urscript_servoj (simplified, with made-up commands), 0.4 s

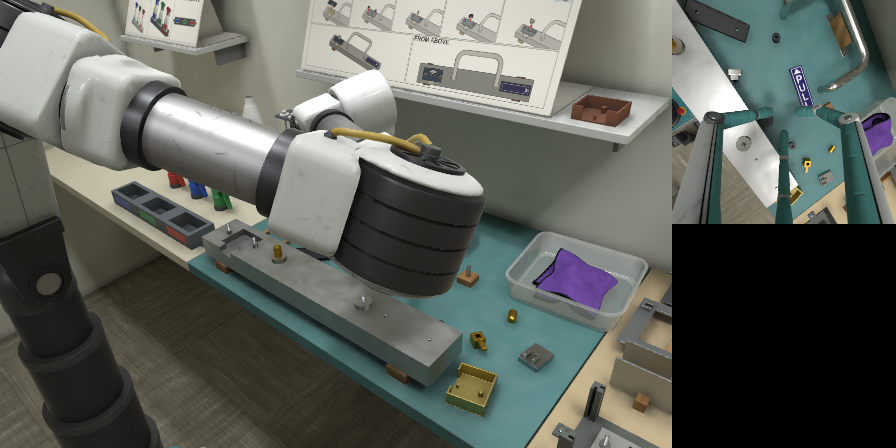R joints 45 71 -66 132 54 -71 123, 488 -278 153, 30 11 -95, 47 -88 5, 38, tips 0 -25 199, 22 13 200, -22 13 200. Torso joints 453. Base. Camera -146 -763 672, 61 59 -52, 66 -75 -8
servoj([0.7800, 1.2469, -1.1536, 2.3056, 0.9479, -1.2314, 2.1439])
rq_move(200)
set_thumb([0.000, -0.025, 0.199])
set_index([0.022, 0.013, 0.200])
set_middle([-0.022, 0.013, 0.200])
set_torso([0.453])
set_base([0.000, 0.000, 0.0000])

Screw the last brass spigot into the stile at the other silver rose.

servoj([0.6918, 1.4462, -1.1157, 2.1336, 1.0078, -0.8202, 1.8717])
set_thumb([0.000, -0.026, 0.199])
set_base([0.000, 0.000, -0.0001])
